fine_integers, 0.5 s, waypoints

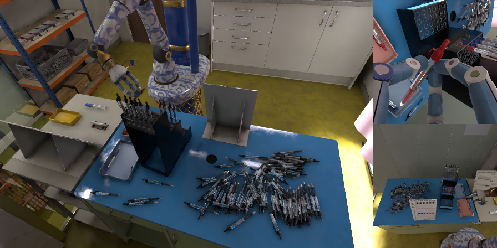R 444 82 246, 10 72 -69, 63 49 60, 6, tips 0 -18 147, 7 4 146, -5 4 147. Base. Camera 1039 642 858, -60 -33 -73, -41 91 -7
44401,8249,24615,-9698,-25598,-11401,593,0,-1811,14658,691,434,14630,-548,375,14673,0,0,0

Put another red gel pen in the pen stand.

45747,11652,30528,-14434,-16983,-14135,0,0,-1190,14410,98,31,14216,193,-127,14239,30,-3,-1
